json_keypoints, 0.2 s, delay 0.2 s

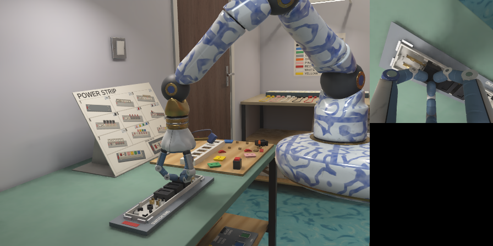R 427 298 30, 0 0 -100, 0 100 0, 12, tips 0 -16 130, 11 6 129, -11 6 129. Base. Camera 10 1021 348, 47 -86 -19, -88 -47 -4
{"arm": {"points": [427.4, 298.1, 150.4, 427.3, 281.5, 30.4, 427.2, 313.7, 30.3], "thumb": [0.0, -16.1, 129.6], "index": [11.3, 6.4, 128.6], "middle": [-11.4, 6.4, 128.7]}, "base": [0.0, 0.0, 0.000]}

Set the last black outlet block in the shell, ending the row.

{"arm": {"points": [426.7, 297.7, 173.0, 426.4, 271.4, 53.1, 426.3, 322.9, 52.9], "thumb": [0.0, -27.3, 134.5], "index": [23.4, 13.1, 135.0], "middle": [-22.9, 13.1, 134.8]}, "base": [0.1, -0.1, 0.000]}
